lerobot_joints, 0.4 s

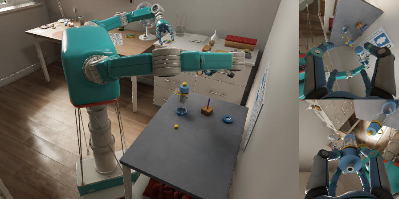R joints 106 74 -115 69 3 80 -5, 519 -299 362, -2 89 -46, -100 -1 2, 44, tips 0 -27 121, 30 0 122, 0 30 122, -27 0 122. L joints 73 60 -47 92 -53 68 63, 492 134 342, 0 -80 -59, 95 19 -26, 93, tips 0 53 123, 54 0 123, 0 -53 123, -53 0 123. Torso joints 466. Base. Camera -20 -1099 810, 26 77 -58, 95 -31 1
{"right_j1.pos": 106.4, "right_j2.pos": 73.9, "right_j3.pos": -114.8, "right_j4.pos": 68.7, "right_j5.pos": 3.2, "right_j6.pos": 80.2, "right_j7.pos": -5.5, "right_grip.pos": 35, "right_thumb_x.pos": 0.0, "right_thumb_y.pos": -27.0, "right_thumb_z.pos": 121.4, "right_index_x.pos": 30.1, "right_index_y.pos": 0.0, "right_index_z.pos": 122.2, "right_middle_x.pos": 0.0, "right_middle_y.pos": 30.1, "right_middle_z.pos": 122.3, "right_ring_x.pos": -26.9, "right_ring_y.pos": 0.0, "right_ring_z.pos": 122.1, "left_j1.pos": 72.7, "left_j2.pos": 60.4, "left_j3.pos": -47.2, "left_j4.pos": 92.2, "left_j5.pos": -53.4, "left_j6.pos": 68.5, "left_j7.pos": 63.2, "left_grip.pos": 74, "left_thumb_x.pos": 0.0, "left_thumb_y.pos": 53.4, "left_thumb_z.pos": 122.8, "left_index_x.pos": 54.0, "left_index_y.pos": 0.0, "left_index_z.pos": 122.6, "left_middle_x.pos": 0.0, "left_middle_y.pos": -53.2, "left_middle_z.pos": 123.0, "left_ring_x.pos": -53.4, "left_ring_y.pos": 0.0, "left_ring_z.pos": 122.9, "t1.pos": 466.4, "forward.pos": 0.0, "left.pos": 0.0, "turn_left.pos": 0.0}

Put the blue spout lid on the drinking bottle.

{"right_j1.pos": 114.1, "right_j2.pos": 68.7, "right_j3.pos": -122.0, "right_j4.pos": 55.1, "right_j5.pos": -10.1, "right_j6.pos": 89.9, "right_j7.pos": -2.2, "right_grip.pos": 23, "right_thumb_x.pos": 0.0, "right_thumb_y.pos": 2.6, "right_thumb_z.pos": 105.0, "right_index_x.pos": -15.9, "right_index_y.pos": 3.0, "right_index_z.pos": 89.2, "right_middle_x.pos": 1.0, "right_middle_y.pos": -15.9, "right_middle_z.pos": 86.3, "right_ring_x.pos": 16.1, "right_ring_y.pos": 3.0, "right_ring_z.pos": 89.1, "left_j1.pos": 85.0, "left_j2.pos": 62.7, "left_j3.pos": -54.9, "left_j4.pos": 88.0, "left_j5.pos": -61.0, "left_j6.pos": 86.1, "left_j7.pos": 67.1, "left_grip.pos": 74, "left_thumb_x.pos": 0.0, "left_thumb_y.pos": 53.1, "left_thumb_z.pos": 122.6, "left_index_x.pos": 53.7, "left_index_y.pos": 0.0, "left_index_z.pos": 122.6, "left_middle_x.pos": 0.0, "left_middle_y.pos": -53.3, "left_middle_z.pos": 122.6, "left_ring_x.pos": -53.0, "left_ring_y.pos": 0.0, "left_ring_z.pos": 122.7, "t1.pos": 464.6, "forward.pos": 0.1, "left.pos": 0.0, "turn_left.pos": 0.0}
